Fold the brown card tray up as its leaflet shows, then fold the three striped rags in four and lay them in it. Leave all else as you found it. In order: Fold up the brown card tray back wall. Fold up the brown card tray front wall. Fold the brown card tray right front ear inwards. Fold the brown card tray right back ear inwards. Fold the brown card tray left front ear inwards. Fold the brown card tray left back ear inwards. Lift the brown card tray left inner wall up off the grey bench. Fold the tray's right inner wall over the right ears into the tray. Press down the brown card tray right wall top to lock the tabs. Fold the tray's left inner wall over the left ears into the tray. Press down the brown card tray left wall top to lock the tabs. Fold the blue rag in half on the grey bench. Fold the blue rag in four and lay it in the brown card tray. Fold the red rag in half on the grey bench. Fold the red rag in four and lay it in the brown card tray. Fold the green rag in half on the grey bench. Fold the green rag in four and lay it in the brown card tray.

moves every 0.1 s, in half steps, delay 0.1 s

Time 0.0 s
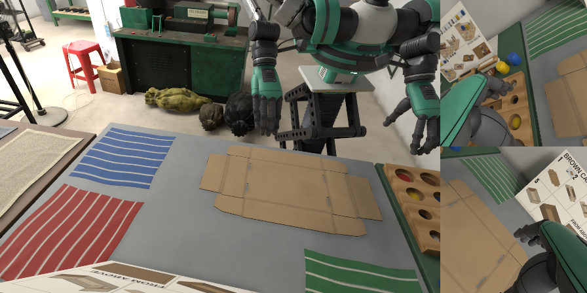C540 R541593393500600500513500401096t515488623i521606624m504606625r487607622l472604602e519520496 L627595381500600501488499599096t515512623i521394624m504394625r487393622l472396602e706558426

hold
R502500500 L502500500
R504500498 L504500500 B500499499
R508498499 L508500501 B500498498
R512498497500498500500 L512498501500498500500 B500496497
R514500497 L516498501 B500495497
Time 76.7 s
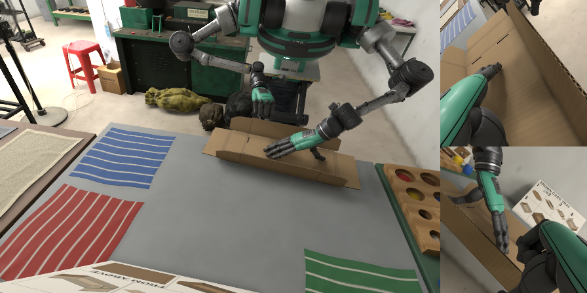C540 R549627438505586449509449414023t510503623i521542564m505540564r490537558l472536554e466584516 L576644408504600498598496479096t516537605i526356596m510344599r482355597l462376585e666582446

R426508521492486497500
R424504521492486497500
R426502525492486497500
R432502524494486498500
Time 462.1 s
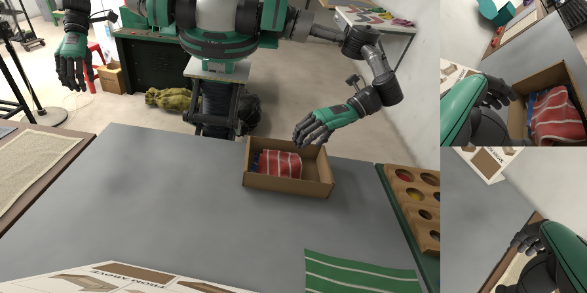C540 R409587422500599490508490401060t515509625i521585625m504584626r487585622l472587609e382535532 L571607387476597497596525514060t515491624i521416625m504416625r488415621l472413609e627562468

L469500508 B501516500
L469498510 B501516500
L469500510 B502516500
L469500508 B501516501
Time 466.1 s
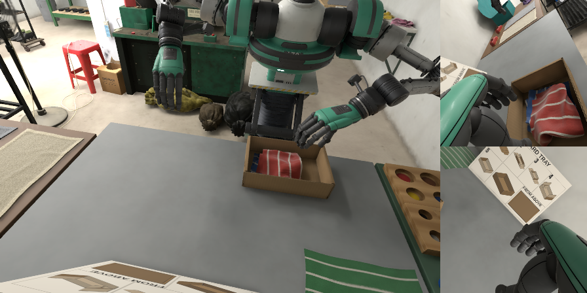C540 R480587403500599490508490401060t515509625i521585625m504584626r487585622l472587609e453535513 L572607387477597497596524514060t515491624i521416625m504416625r488415621l472413609e681573428

L471500508 B502516500
L469500508 B502516500
L469500508 B501516500
L472500506 B501515500
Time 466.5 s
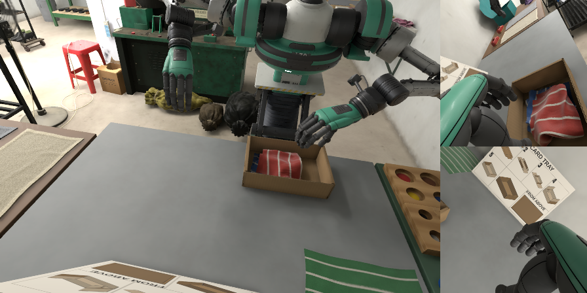C540 R486587401500599490508490401060t515509625i521585625m504584626r487585622l472587609e459535511 L572607387476597497596524514060t515491624i521416625m504416625r488415621l472413609e683575423

L471498508 B501515501
L473498508 B501514500
L474500506 B501514500
L476500506 B501514500
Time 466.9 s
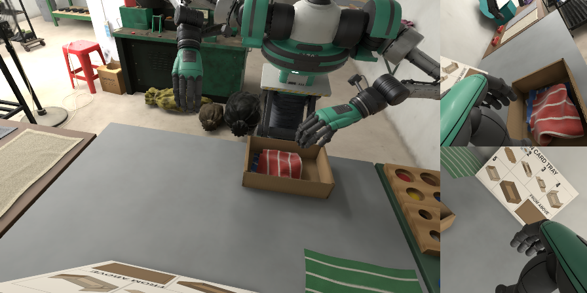C540 R491587400500599490508490401060t515509625i521585625m504584626r487585622l472587609e463535510 L572607387476597497596524515060t515491624i521416625m504416625r488415621l472413609e685576420

L473498508 B501514500
L476498506 B501513500
L478498507 B501512500
L478500507 B501512500
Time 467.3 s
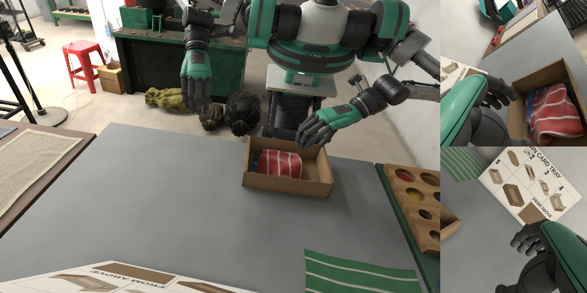C540 R497587399500599490508490401060t515509625i521585625m504584626r487585622l472587609e470535509 L573607387476597497596524515060t515491624i521416625m504416625r488415621l472413609e687577416

L478500507 B501511500
L480500507 B501511500
L480500505 B501511500
L480500505 B501511500
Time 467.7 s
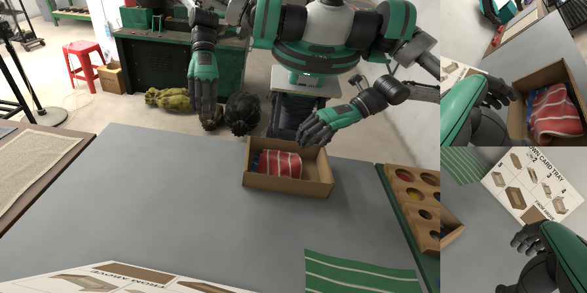C540 R502587398500599490508490401060t515509625i521585625m504584626r487585622l472587609e474535508 L573607387476597497596524515060t515491624i521416625m504416625r488415621l472413609e688578413

L482498505 B501510500
L484498505e489494491 B501509500
L484498505 B501508500
L484498505 B501508500
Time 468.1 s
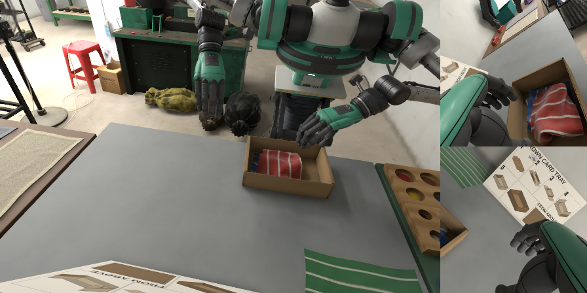C540 R506587397500599490508490401060t515509625i521585625m504584626r487585622l472587609e478535506 L573607387476597497596524515060t515491624i521416625m504416625r488415621l472413609e689578410

L486500505 B501508500
L488500505 B501507500
L488500503 B500506500
L488500503 B500506500
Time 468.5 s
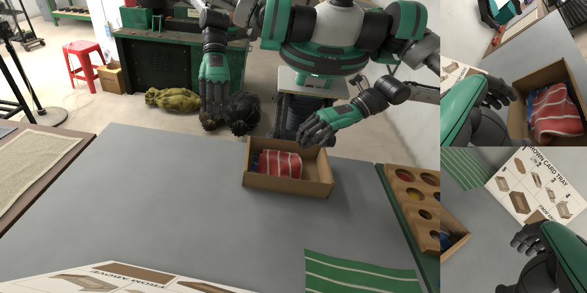C540 R509587396500599490508490401060t515509625i521585625m504584626r487585622l472587609e481535506 L573607387476597497596524515060t515491624i521416625m504416625r488415621l472413609e689578408

L488500503 B500506500
L490498503 B501505500
L492500501 B501505500
L494500502 B500504500
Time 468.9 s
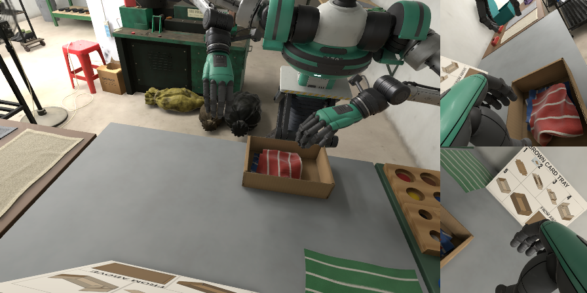C540 R511587395500599490508490401060t515509625i521585625m504584626r487585622l472587609e483535505 L573607387476597497596524514060t515491624i521416625m504416625r488415621l472413609e689578407

L494500502 B500503500
L494498504 B500503500
hold
L498500500 B500502500
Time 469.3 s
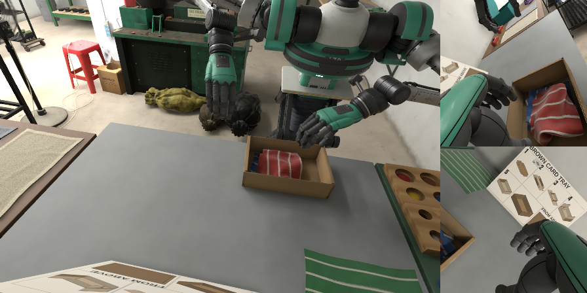C540 R512587395501599490508490401060t515509625i521585625m504584626r487585622l472587609e484535505 L573607387476597497596524514060t515491624i521416625m504416625r488415621l472413609e690579406

hold
hold
L498498502
hold
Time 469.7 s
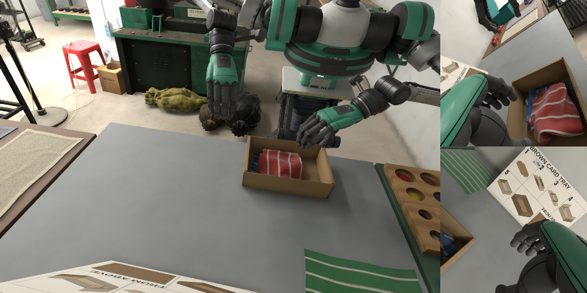C540 R512587395500599490508490401060t515509625i521585625m504584626r487585622l472587609e484535505 L573607387476597497596524515060t515491624i521416625m504416625r488415621l472413609e690579406

hold
hold
R509504489 L509500481500490498500
R518510475502500500500 L519500461502480496500
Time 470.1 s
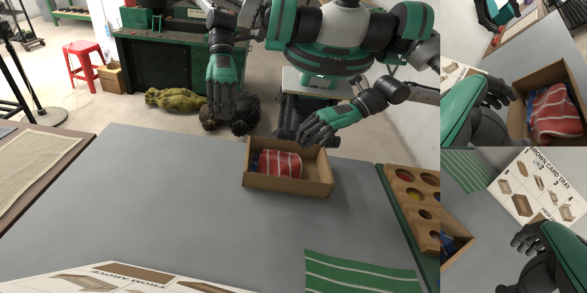C540 R512587395500599490508490401060t515509625i521585625m504584626r487585622l472587609e484535505 L573607387476597497596524515060t515491624i521416625m504416625r488415621l472413609e689579406

R524516468 L524502447502474494500
R524516466502500500500 L524502447503472492500
R524514468502500500500 L524502447503472492500
R524512470 L523500449502474494500
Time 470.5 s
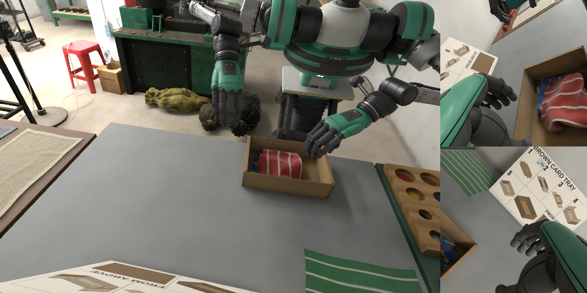C540 R517590388501600491508491401060t515509625i521585625m504584626r487585622l472587609e480551494 L577608376481598495593519533060t515491624i521416625m504416625r488415621l472413609e690577406

R522514469502500502500 L523502449502474494500
R522514467502500502500 L523502449502474494500
R524514468 L523502449502474494500
R524512468502500500500 L524504447502474494500
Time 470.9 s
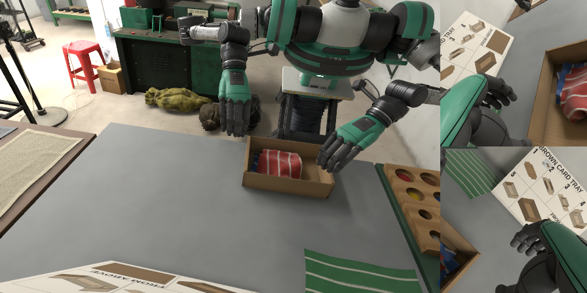C540 R521593382500600493507493401060t515509625i521585625m504584626r487585622l472587609e481569482 L582608366487599494586515549060t515491624i521416625m504416625r488415621l472413609e690576405

R524514470 L522514439505472492500
R524514470502500500500 L518524433507470492500
R522514467 L517532429507468492500e471496488
R522514467502500502500 L517532427507468492500e469494488
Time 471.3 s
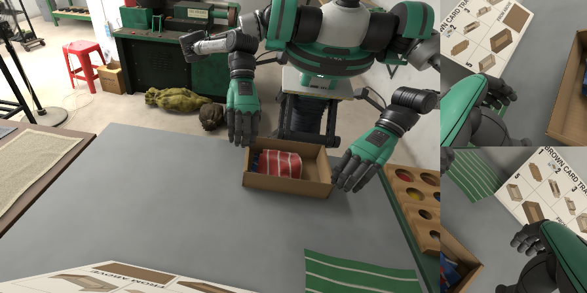C540 R525596376501600494507494400060t515509625i521585625m504584626r487585622l472587609e485577472 L587612353493600496575508566060t515491624i521416625m504416625r488415621l472413609e686576404

R522516465 L517532427509470493500
R524516464502500500500 L517532429509470493500
R522518463 L517534427507470492500
R523518461502500500500 L517534429507470492500
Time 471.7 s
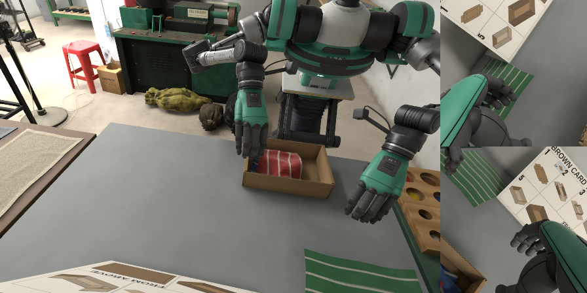C540 R530599369500600496507496400060t515509625i521585625m504584626r487585622l472587609e490582463 L591619339499600501559500581060t515491624i521416625m504416625r488415621l472413609e678575401

R523518461502502500500 L512534441504478494500
R523516461502502500500 L505532452502486496500
R522518463502502502500 L501534460502492498500
R522518463502500502500 L501534462502492498500
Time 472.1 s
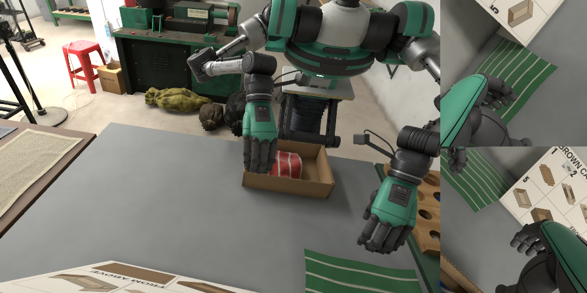C540 R535603361500600498506498400060t515509625i521585625m504584626r487585622l472587609e495585455 L593626327502600505547495588060t515491624i521416625m504416625r488415621l472413609e669576400

R523518461502500500500 L503536460502492498500
R520516465 L503532462502492500500
R514510477 L502520476500494500500
hold
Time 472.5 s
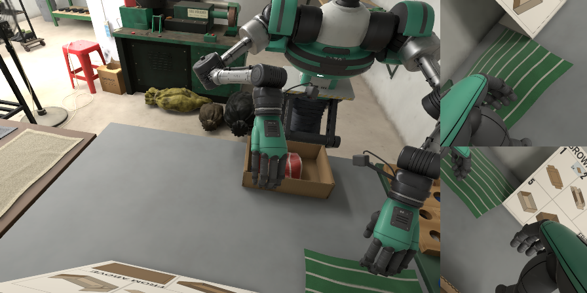C540 R539607354500600500506500400060t515509625i521585625m504584626r487585622l472587609e500586449 L593633320503600507542492590060t515491624i521416625m504416625r488415621l472413609e661576400

R502498500500500500500 L500498500
hold
R500500502
hold
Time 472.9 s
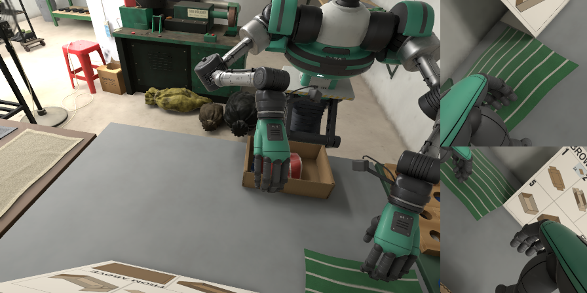C540 R539607353500600500506500400060t515509625i521585625m504584626r487585622l472587609e500586449 L593633319503600506542493591060t515491624i521416625m504416625r488415621l472413609e661576400

hold
hold
hold
L500506500
R498500502 L498512500
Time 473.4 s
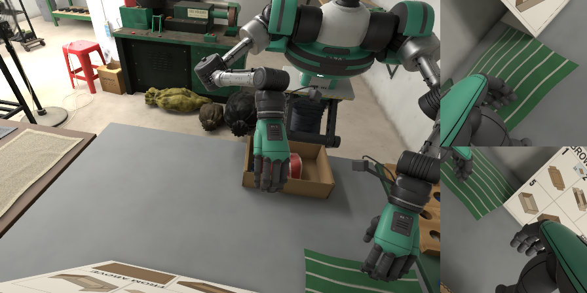C540 R539607353500600500506500400060t515509625i521585625m504584626r487585622l472587609e500586449 L593633319503600506542493591060t515491624i521416625m504416625r488415621l472413609e661577400

L498516502
L498516502
R502498500 L498516502
L496516500
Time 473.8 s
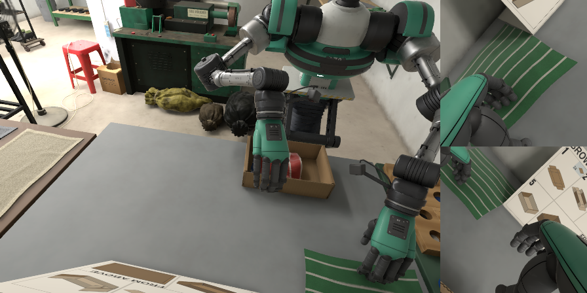C540 R539607353500600500506500400060t515509625i521585625m504584626r487585622l472587609e500586449 L593637319503600506542493591060t515491624i521416625m504416625r488415621l472413609e659578400

hold
hold
hold
L505502512i501499500
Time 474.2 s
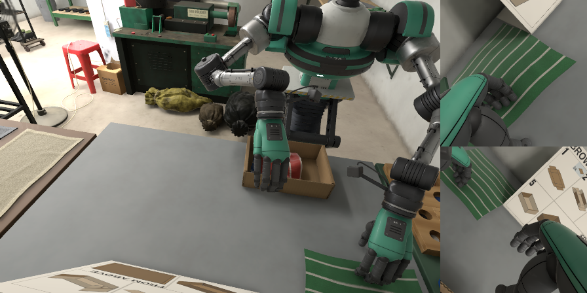C540 R539607353500600500506500400060t515509625i521585625m504584626r487585622l472587609e500586449 L592638319503600506542493591060t515491624i521416625m504416625r488415621l472413609e659578400

L508502525
L510502531e540504501
L510502533
L510502533
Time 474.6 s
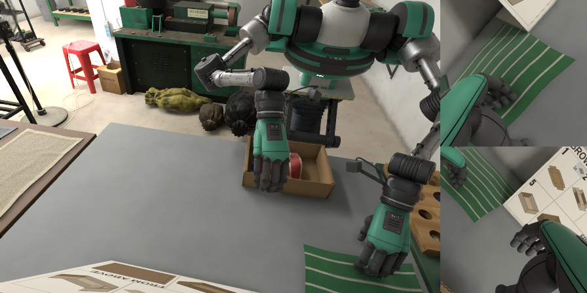C540 R539607353500600500506500400060t515509625i521585625m504584626r487585622l472587609e500586449 L594638324503600505542494591061t515491624i521416625m504415625r488415621l472413609e666579401

L510502533
L510502531
L510502529
L507502518
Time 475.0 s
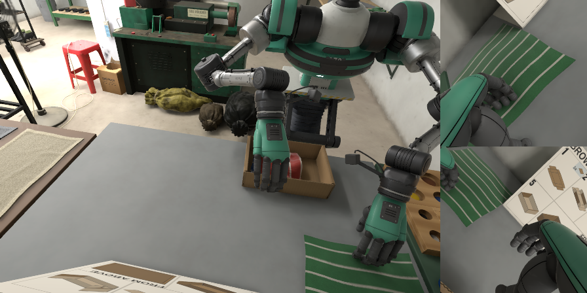C540 R539607353500600500506500400060t515509625i521585625m504584626r487585622l472587609e500586449 L596638330503600506542494591061t515491624i521416625m504415625r488415621l472413609e672581402

hold
Lm500500501
Li499500500
hold
L501504510
R500500500 L504504524
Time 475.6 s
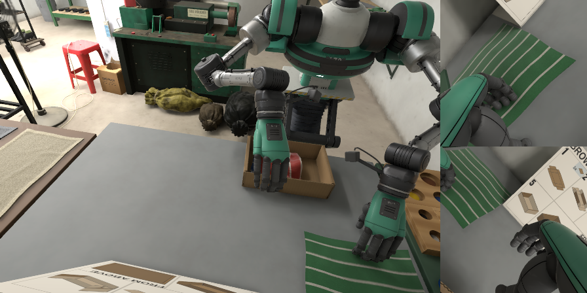C540 R539607353500600500506500400060t515509625i521585625m504584626r487585622l472587609e500586449 L596638331503600506542494591061t515491624i521415625m504415626r488415621l472413609e673581402

L505504538
L507504543i501500500m500501500
L507504543
L507504543
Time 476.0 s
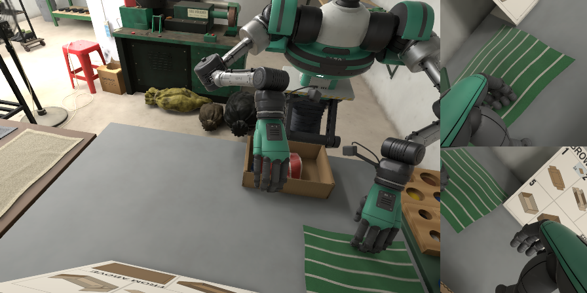C540 R539607353500600500506500400060t515509625i521585625m504584626r487585622l472587609e500586449 L596638337502600505542494591061t515491624i521415625m504415626r488415621l472413609e677582403

L505504542e524500508
L505504542e524498506
L505504542m501501500
L507504543
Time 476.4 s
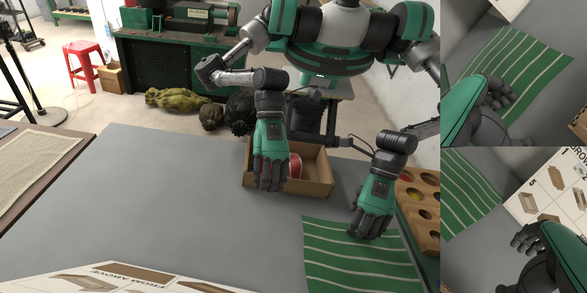C540 R539607353500600500506500400060t515509625i521585625m504584626r487585622l472587609e500587449 L598638347502600505542494591061t515491624i521415625m504415625r488415621l472413609e684583405

L507502543
L507502543
L504502534i499501500
Lm499500501
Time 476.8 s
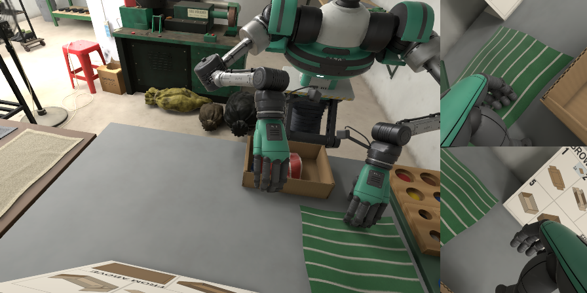C540 R539607353500600500506500400060t515509625i521585625m504584626r487585622l472587609e500587449 L599638355502600506542494591061t515491624i521415625m505416625r488415621l472413609e688583407

hold
hold
L502504500
L502502500
R504500496 L502494500i501500500
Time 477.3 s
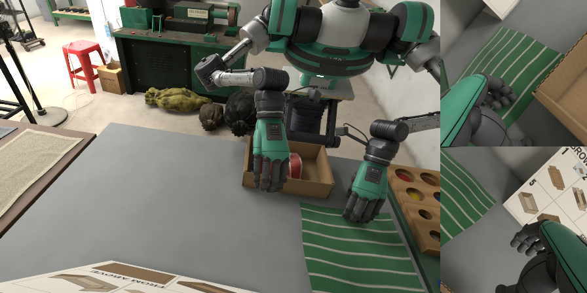C540 R539607353500600500506500400060t515509625i521585625m504584626r487585622l472587609e500587449 L599638356502600506542494591060t515491624i520416625m504416625r488415621l472413609e688584407

R509502493 L502484500
R513504491 L500476500
R513504491 L502474496
R519510483 L515476479m500500499
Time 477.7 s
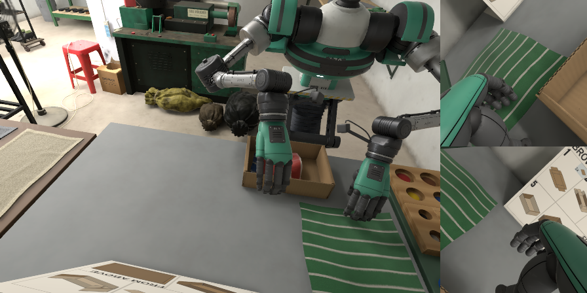C540 R541608352500600500506500400060t515509625i521585625m504584626r487585622l472587609e501587447 L599634356503600506542493591060t515491624i521416625m504416626r488415621l472413609e688583407

R526516474 L529478458498498500500
R532522466502500502500 L538480442496498502500
R532522464 L538480440
R532520464 L538480442496498502500
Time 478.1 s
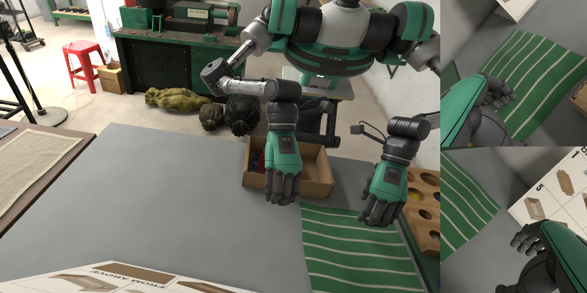C540 R547612346500600501506501400060t515509625i521585625m504584626r487585622l472587609e507588441 L606630346502600505541495591060t515491624i521416625m504416625r488415621l472413609e690580407

R530520466500502500500 L536480444e506482496
R534526464 L530490444496498502500e500486494
R539532462500500500500e536498470 L522500443e490492493
R543538461 L518508445
